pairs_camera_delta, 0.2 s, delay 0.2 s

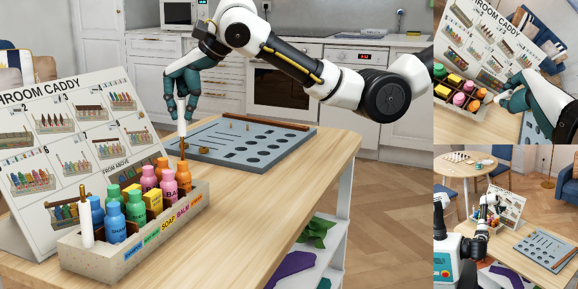R -72 -65 910, -5 96 27, -88 -17 44, 8, tips 14 33 125, 24 56 126, 6 55 125, -10 43 56, -22 42 51. Base. Camera 429, -1 -95 -32

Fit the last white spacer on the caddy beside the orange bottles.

position x=+0 y=+10 z=+4 grip=-8 thumb thumb_x=+2 thumb_y=+15 thumb_z=-5 index index_x=-2 index_y=-10 index_z=-3 middle middle_x=+0 middle_y=-6 middle_z=-3 ring ring_x=+0 ring_y=+0 ring_z=+0 little little_x=+1 little_y=+0 little_z=+1
